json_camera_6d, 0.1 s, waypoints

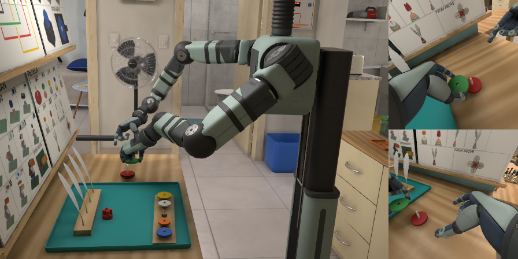R -260 50 1539, 9 88 -46, -99 1 -16, 50, tips 13 -3 105, 13 82 105, 5 37 62, -8 34 55. L -219 107 1402, -11 75 65, 99 -1 17, 27, tips 13 -12 105, 13 -66 105, 6 -38 53, -8 -37 46. Base. Camera 1364, 4 -96 -27
{"right": {"position": [-0.260, 0.050, 1.539], "rotation": [0.138, -0.469, -0.872, -0.986, 0.014, -0.163], "gripper": 0.050, "thumb": [0.013, -0.003, 0.105], "index": [0.013, 0.082, 0.105], "middle": [0.005, 0.037, 0.062], "ring": [-0.008, 0.034, 0.055]}, "left": {"position": [-0.219, 0.107, 1.402], "rotation": [-0.131, -0.663, 0.737, 0.986, -0.007, 0.169], "gripper": 0.027, "thumb": [0.013, -0.012, 0.105], "index": [0.013, -0.066, 0.105], "middle": [0.006, -0.038, 0.053], "ring": [-0.008, -0.037, 0.046]}, "base": [0.000, 0.000, 0.000]}

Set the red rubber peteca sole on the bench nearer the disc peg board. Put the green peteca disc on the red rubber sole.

{"right": {"position": [-0.264, 0.042, 1.545], "rotation": [0.170, -0.487, -0.857, -0.978, 0.021, -0.206], "gripper": 0.052, "thumb": [0.013, -0.005, 0.105], "index": [0.013, 0.084, 0.105], "middle": [0.006, 0.037, 0.062], "ring": [-0.008, 0.034, 0.055]}, "left": {"position": [-0.233, 0.101, 1.429], "rotation": [-0.111, -0.667, 0.737, 0.988, 0.007, 0.155], "gripper": 0.012, "thumb": [0.015, -0.025, 0.103], "index": [0.014, -0.054, 0.103], "middle": [0.006, -0.037, 0.053], "ring": [-0.008, -0.037, 0.046]}, "base": [0.000, 0.000, 0.000]}
